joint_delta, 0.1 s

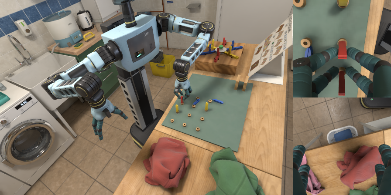R joints -53 85 71 114 -86 107 110, 361 -441 257, 0 0 -100, 0 100 0, 112, tips 19 -66 131, 19 66 131, -19 66 131, -19 -66 131. L joints 78 24 -97 108 -105 82 -78, 374 24 64, 0 0 -100, -96 -27 0, 13, tips 19 15 130, 19 -14 131, -19 -13 131, -19 14 131. Torso joints 725. Base. Camera 840 -543 776, -62 40 -68, 68 71 -19

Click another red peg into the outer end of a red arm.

Ri500500500m500500500 L498501498500496497500494t500497500i500504500m500505500r500496500 B500500500
